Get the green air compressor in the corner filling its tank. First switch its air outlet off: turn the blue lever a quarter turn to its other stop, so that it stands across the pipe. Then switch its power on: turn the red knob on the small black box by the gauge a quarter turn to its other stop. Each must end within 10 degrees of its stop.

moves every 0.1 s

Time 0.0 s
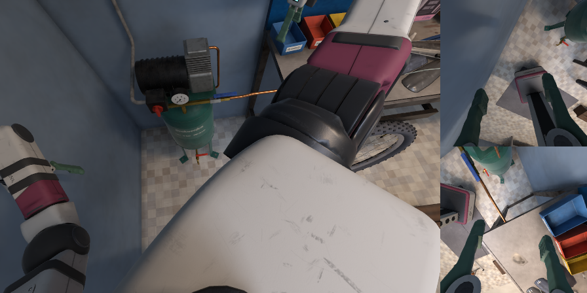C567 R555614400496600498556504583100e571542333 L393642278504600491559505581100e436595235

R522506467497503498460 L498490503505500503500
R527509474500497498460
R505529464498489502460
R490539461498483503500
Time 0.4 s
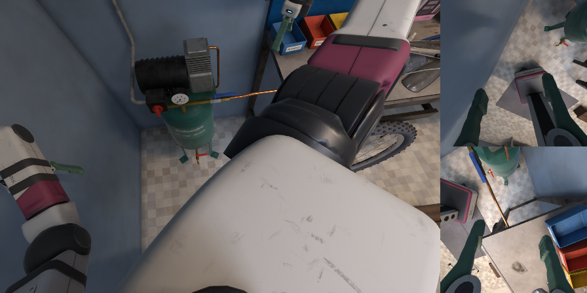C567 R553620399494600498545505589099e573545332 L392641280503600494558503581100e436595235

R481538463499480503500
R471534466501479504460
R462529468502479506460
R453525472504479508465
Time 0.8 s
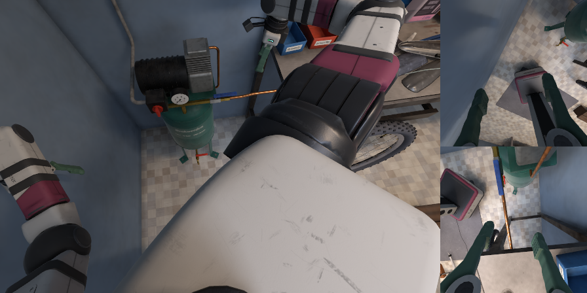C567 R538636390485599495520508598067e574560330 L392642279503600494558503581100e436595235

R450524474505479507500
R452523476506481505500
R454522479507482504500
R458522480508482503500 L497490504
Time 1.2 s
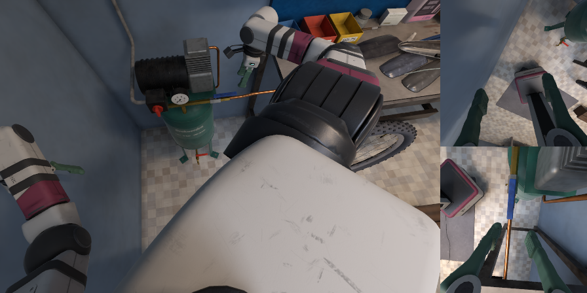C567 R524648383482598495500505600045e568580327 L392642279503600494558503581100e436595235

R460520480509482504500
R467518484508485505500
R477518491506491504500
R484515495
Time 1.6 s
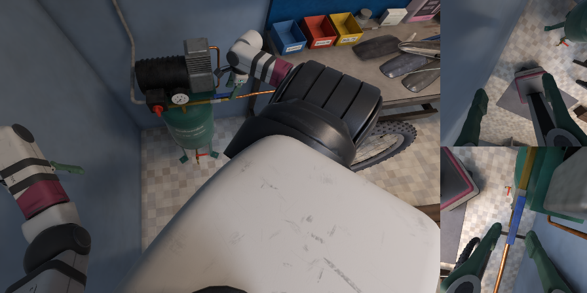C567 R514662379480598499484498599045e561595321 L392642280503600494558503581100e436595236

R486511495
R487504496
hold
R488490496503496503500
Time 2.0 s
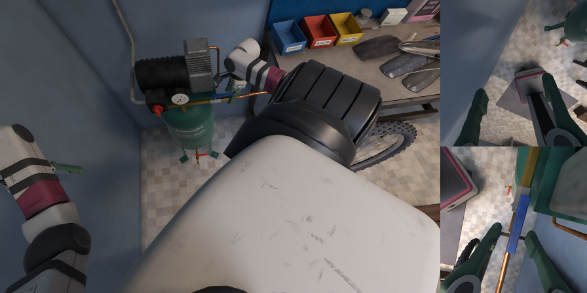C567 R514667378481598499485498599045e557599319 L392642280503600494559503581100e436595235

hold
R486488497503496504460
R487487498503496504460
R488487498504496503460
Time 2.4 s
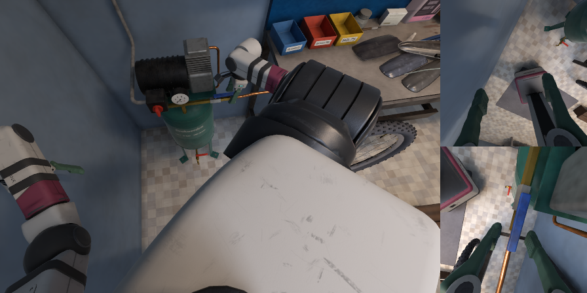C567 R514667379480598498485498599045e557598320 L392641280503600494558503581100e436595236

R488487497
R488487496503496503500
R487488496503496503460
R486488496503496503466
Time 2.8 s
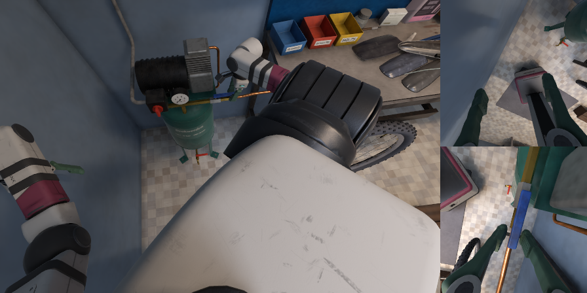C567 R515667379481598499485498599026e558598320 L392641280503600494558503581100e436595236

hold
hold
R487490494503501503500
R489491489502509503500
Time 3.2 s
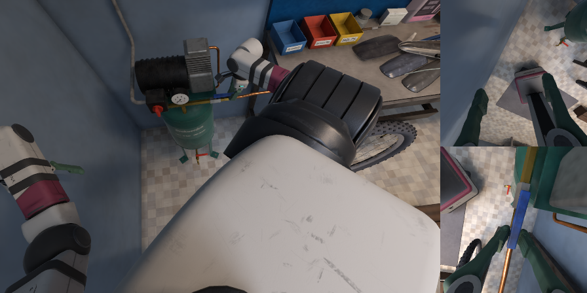C567 R515666378480598500488498599015e559598319 L392642280503600494558503581100e436595235

R491492485502515502500
R492493484502517502500
R493495484501517502500
R493496484500517501500
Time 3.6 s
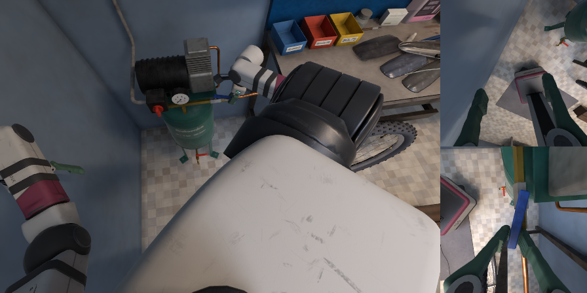C567 R515666373481598507520497598015e563600314 L392642280503600494559503581100e436595235

R493497484500518500500 L498490503
R494498485500518500500
R494499485500518501500
R494500485500518500500
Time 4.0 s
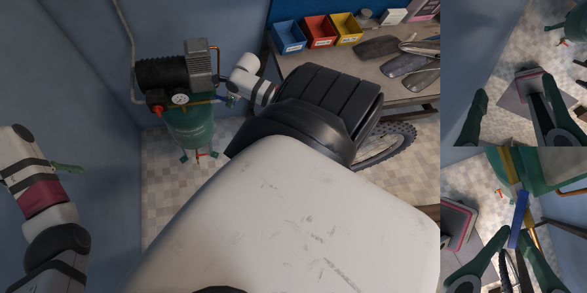C567 R514666369484598512548497588015e564603309 L392642280503600494559503581100e436595235

R494500486499518500500
R493501486499518500500
R492501487499519500500
R492501487499519500500 L498490503
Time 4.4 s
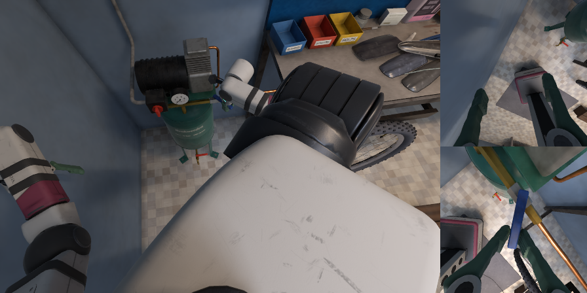C567 R511666365489598516571497570015e560608304 L392641280503600494558503581100e436595235

R491501488500519500500
R491501489500518500500
R490501490499518501500
R489501491499518501500
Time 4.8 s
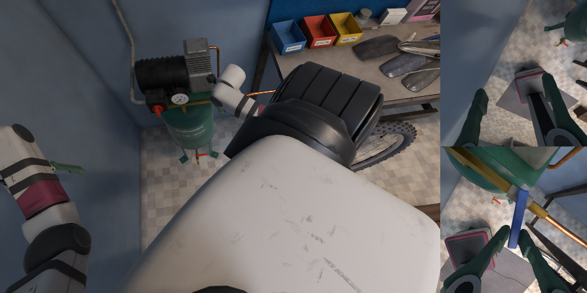C567 R508666362493598518587497549015e554612300 L392641280503600494558503581100e436595236

R489501492500518500500
R489501493500518500500
R488501494500518500500
R488501495500518500500
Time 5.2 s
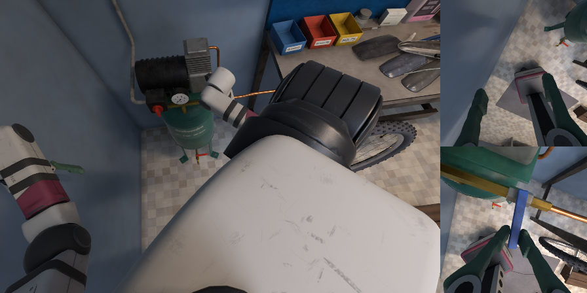C567 R503666360499598519598497518015e546616297 L392641280503600494558503581100e436595236

R490501496500513500500
R495501497500505500500
R498501498
hold
R499501498500499500523
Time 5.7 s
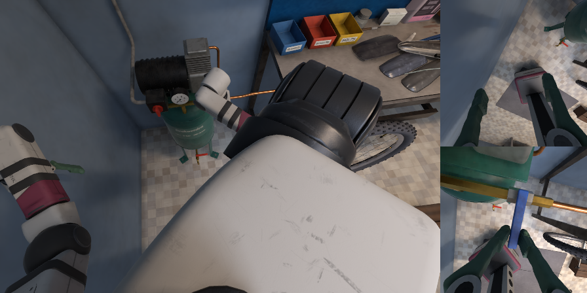C567 R501666360501598519600497510015e542617297 L392641280503600494558503581100e436595236

hold
hold
hold
hold
hold
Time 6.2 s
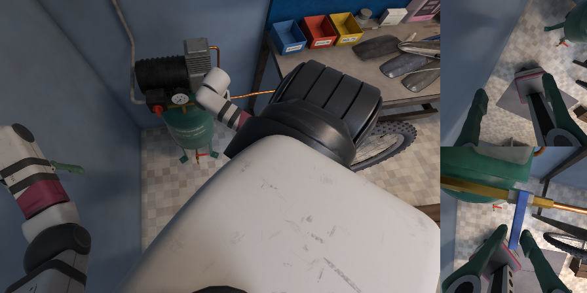C567 R501667360501598519600498510025e542617297 L392641280503600494558503581100e436595236

hold
R500500497
L498490502
R499492496 L498490503504500502500
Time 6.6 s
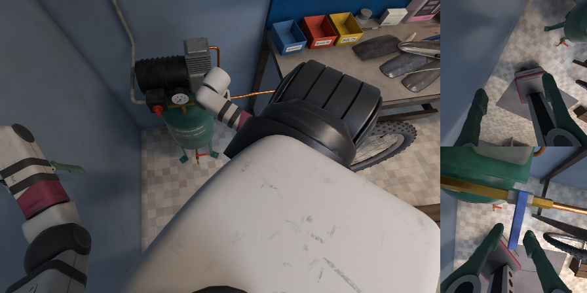C567 R501666360501598519600497510039e542616297 L392641280503600494558503581100e436595236

R499479495
R500475496502497499500
R500478498504492498500
R501485502507489496500
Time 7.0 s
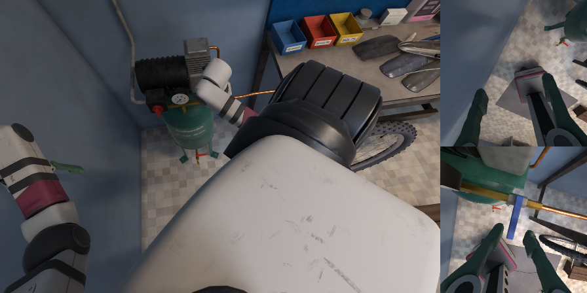C567 R502656360501597524599495516039e544616298 L392641280503600494558503581100e436595236

R502493506510488493500
R503499508511488491500
R505500509511488490500 L497491503
R507499508511489489500
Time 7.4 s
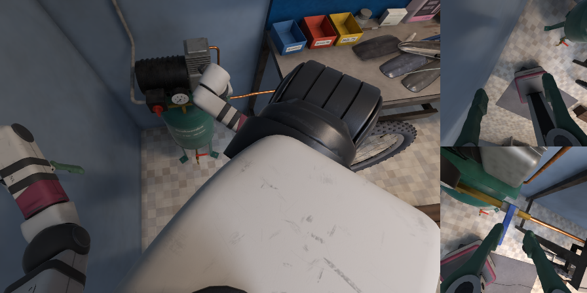C567 R504654365508591540593479531039e542617295 L392642280503600494558503581100e436595236

R508499507511490488500
R508499506511491488500
R508498505510492487500
R508497504509492486500
